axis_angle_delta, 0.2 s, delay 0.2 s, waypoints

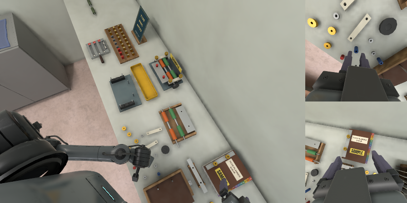R 330 -300 202, 57 0 -82, 0 -100 0, 94. L 176 73 68, 0 0 -100, 20 -98 0, 26. Base. Head 42 69. Camera 202 37 902, 27 24 -93, 66 -75 0

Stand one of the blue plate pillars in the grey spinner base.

right position: 0.0 0.0 -0.1
left position: 0.3 0.0 -3.6; rotation: 0.29 0.94 -0.18 0.4
base: 0.0 0.0 -0.1
